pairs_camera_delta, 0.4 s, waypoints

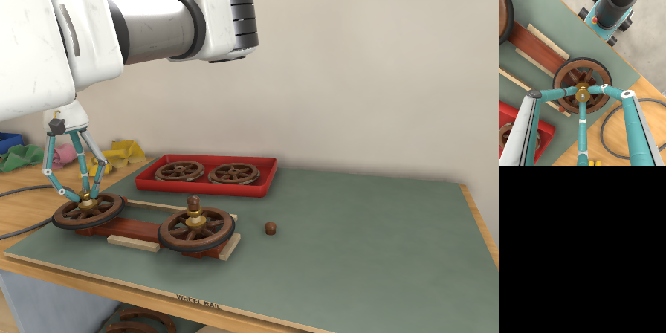R -358 58 734, 5 92 38, -98 -3 20, 24, tips 0 -18 199, 16 9 199, -15 9 199. Base. Camera 415, -6 -92 -38

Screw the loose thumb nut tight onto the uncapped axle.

position x=+0 y=-1 z=+1 rotation rx=-0.9 ry=-17.7 rz=-7.5 grip=+4 thumb thumb_x=+0 thumb_y=-3 thumb_z=+0 index index_x=+2 index_y=+1 index_z=+0 middle middle_x=-2 middle_y=+2 middle_z=+0 | base forward=+0 left=+0 turn_left=+0.0
